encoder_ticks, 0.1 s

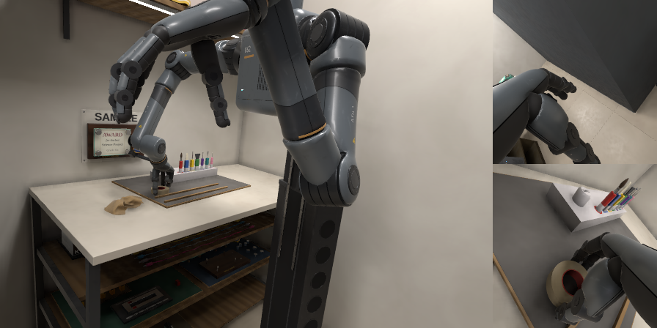R joints 57 76 -115 94 -111 65 -9, 277 -460 29, 0 0 -100, -61 -79 0, 65, tips 17 4 123, 27 86 125, 6 85 124, -13 41 59. L joints 6 19 21 144 29 -115 5, 421 358 384, 1 0 -100, -100 0 -1, 96, tips 17 13 122, 29 -106 123, 6 -107 125, -18 -107 121. Torso joints 809. Base. Camera 502 704 402, -46 -87 -20, -89 44 11
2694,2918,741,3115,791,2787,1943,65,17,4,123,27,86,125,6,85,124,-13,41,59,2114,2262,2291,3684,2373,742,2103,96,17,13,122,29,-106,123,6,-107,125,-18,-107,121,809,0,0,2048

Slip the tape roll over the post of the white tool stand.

2712,2957,740,3154,782,2794,1932,50,18,15,123,26,79,125,6,80,124,-13,42,57,2113,2262,2292,3685,2373,742,2103,96,17,13,122,29,-106,124,6,-107,125,-18,-107,121,809,0,0,2048
